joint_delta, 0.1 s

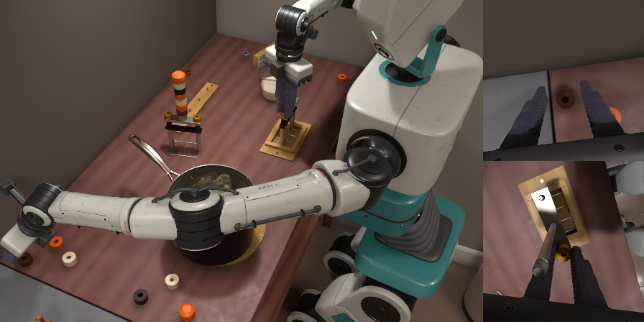R joints 101 25 -84 113 -76 96 -159, 355 -55 135, 0 0 -100, -93 37 0, 22. L joints 100 56 -121 47 -67 43 -6, 661 595 52, 56 8 -83, 14 -99 0, 48. Torso joints 326. Base. Camera -90 881 941, 38 -61 -69, -85 -53 0

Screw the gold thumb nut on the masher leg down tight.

R514501486500508487612478 B500500500
